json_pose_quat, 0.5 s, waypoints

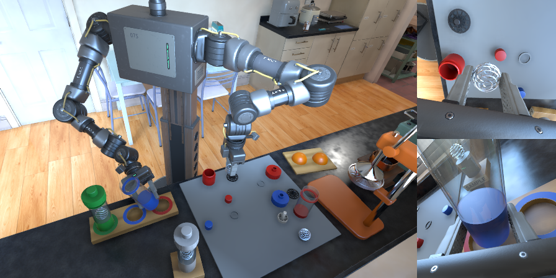R 507 161 71, 55 76 -35, 66 -65 -38, 56. L 315 416 162, 0 0 -100, 84 55 0, 40. Base. Camera 945 514 835, -73 -22 -65, -34 94 5
{"right": {"position": [0.507, 0.161, 0.071], "rotation": [0.360, -0.793, -0.212, -0.443], "gripper": 0.056}, "left": {"position": [0.315, 0.416, 0.162], "rotation": [0.000, -0.476, -0.879, 0.001], "gripper": 0.040}, "base": [0.000, 0.000, 0.000]}

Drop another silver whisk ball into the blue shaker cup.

{"right": {"position": [0.480, 0.183, 0.093], "rotation": [0.454, -0.801, -0.128, -0.368], "gripper": 0.046}, "left": {"position": [0.391, 0.322, 0.209], "rotation": [0.003, -0.420, -0.907, 0.000], "gripper": 0.036}}
